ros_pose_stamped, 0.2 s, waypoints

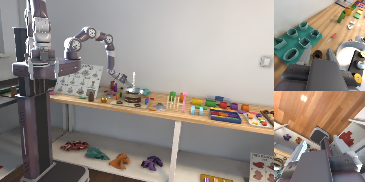R 277 -408 1136, 0 0 -100, -71 -70 0, 94. L 414 558 906, 71 41 -58, 50 -87 0, 54. Base. Camera 922 -1208 1337, -24 94 -25, 96 26 6
right_pose: {position: {x: 0.2768, y: -0.4077, z: 1.1363}, orientation: {x: -0.922, y: 0.388, z: 0.001, w: 0.002}}
right_gripper: {position: 0.0940}
left_pose: {position: {x: 0.4143, y: 0.5582, z: 0.9062}, orientation: {x: -0.858, y: -0.229, z: -0.444, w: 0.121}}
left_gripper: {position: 0.0535}
base: {forward: 0.0000, left: 0.0000, turn_left: 0.000}

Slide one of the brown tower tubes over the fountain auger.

right_pose: {position: {x: 0.2768, y: -0.4076, z: 1.1363}, orientation: {x: -0.922, y: 0.388, z: 0.001, w: 0.002}}
left_pose: {position: {x: 0.4169, y: 0.5590, z: 0.8922}, orientation: {x: -0.858, y: -0.229, z: -0.444, w: 0.121}}
base: {forward: 0.0000, left: 0.0001, turn_left: 0.000}
